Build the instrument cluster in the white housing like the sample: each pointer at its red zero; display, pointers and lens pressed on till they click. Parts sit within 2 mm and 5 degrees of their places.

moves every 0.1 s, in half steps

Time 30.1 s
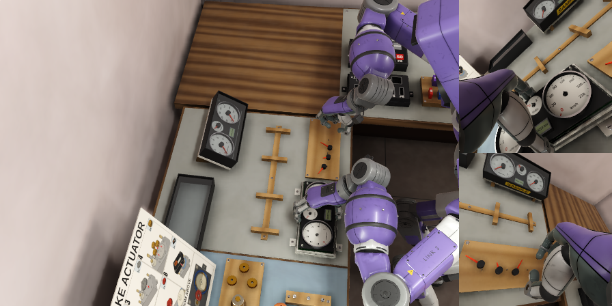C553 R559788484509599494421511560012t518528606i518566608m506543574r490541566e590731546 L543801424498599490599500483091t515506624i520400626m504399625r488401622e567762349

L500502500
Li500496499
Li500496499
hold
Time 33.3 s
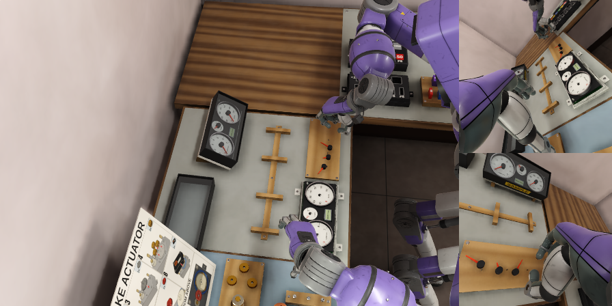C553 R559788484509599494421511560012t518528606i518566608m506543574r490541566e590731546 L522768381472595515498515401095t515508624i521398626m504398625r488397622e597744324

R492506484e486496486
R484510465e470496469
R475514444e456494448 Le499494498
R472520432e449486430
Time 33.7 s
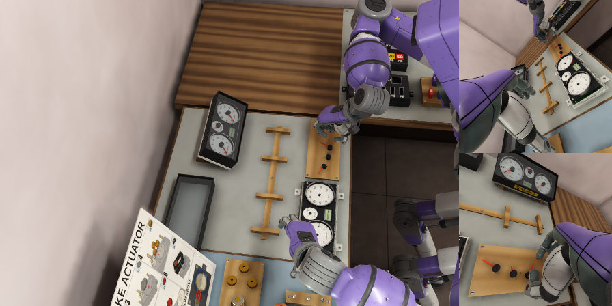C553 R555790476509599494421511560012t518528606i518566608m506543574r490541566e585730539 L522768381472595514498514401095t515508624i521398626m504398625r488397622e596744324

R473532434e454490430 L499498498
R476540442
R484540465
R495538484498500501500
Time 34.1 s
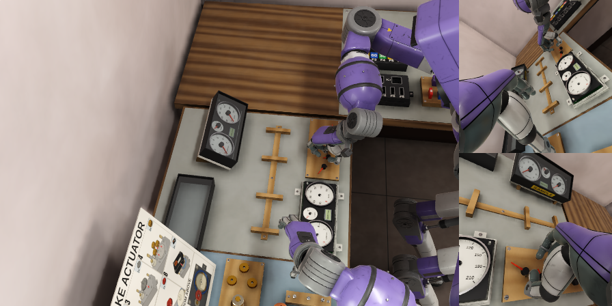C553 R551798466509599494421511560012t518528606i518566608m506543574r490541566e576731526 L522768381472595514498514401095t515508624i521398626m504398625r488397622e596744324

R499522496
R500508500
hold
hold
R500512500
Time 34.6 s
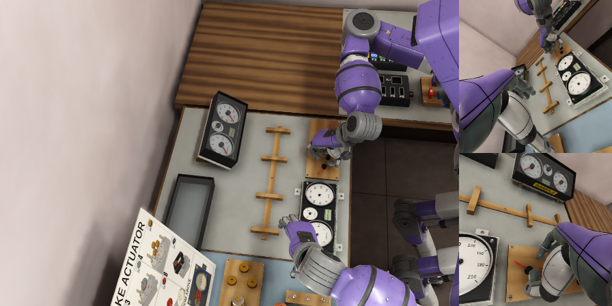C553 R551800465508599494421511560012t518528606i518566608m506543574r490541566e576733526 L522768381472595514498515401095t515508624i521398626m504398625r488397622e596744324

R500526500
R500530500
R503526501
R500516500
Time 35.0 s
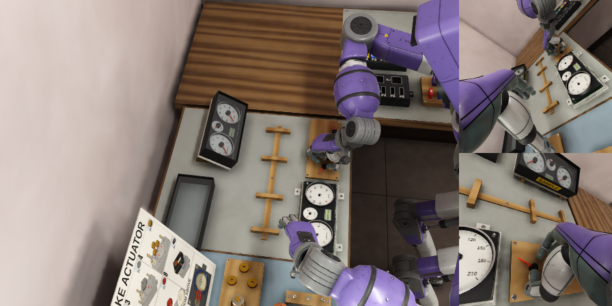C553 R551806466508599494421511560012t518528606i518566608m506543574r490541566e575736526 L522768381472595514498514401095t515508624i521398626m504398625r488397622e596744324

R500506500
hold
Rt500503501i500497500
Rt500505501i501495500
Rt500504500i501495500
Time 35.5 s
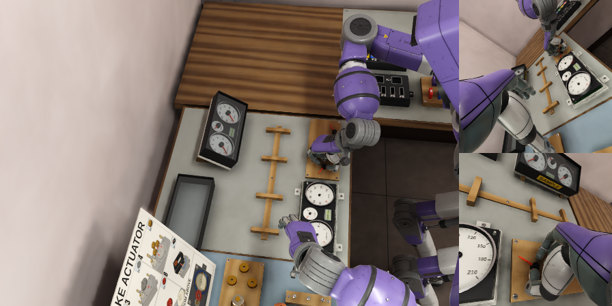C553 R551806465508599494421511560008t518531607i518564608m506543574r490541566e575737526 L522768381472595514498515401095t515508624i521398626m504398625r488397622e596744324

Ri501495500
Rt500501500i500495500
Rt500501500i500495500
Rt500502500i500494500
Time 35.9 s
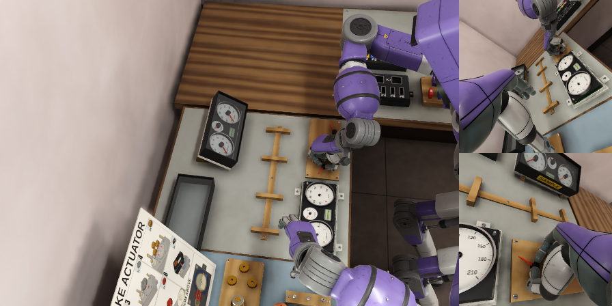C553 R551806465508599494421511560003t518533607i518558609m506543574r490541566e575737526 L522768381472595514498515401095t515508624i521398626m504398625r488397622e596744324

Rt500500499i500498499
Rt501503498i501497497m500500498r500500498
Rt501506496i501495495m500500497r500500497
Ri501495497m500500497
